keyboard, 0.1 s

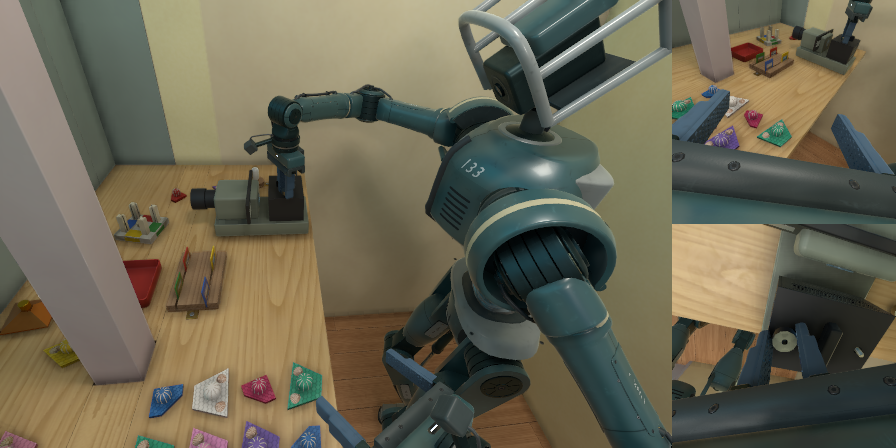R -97 487 789, -1 100 1, -58 -1 82, 26. L 64 423 234, -62 26 74, 78 9 62, 110. Base. Camera 1547, 4 60 80, 100 -7 0

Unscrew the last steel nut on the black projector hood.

R> e9 z8
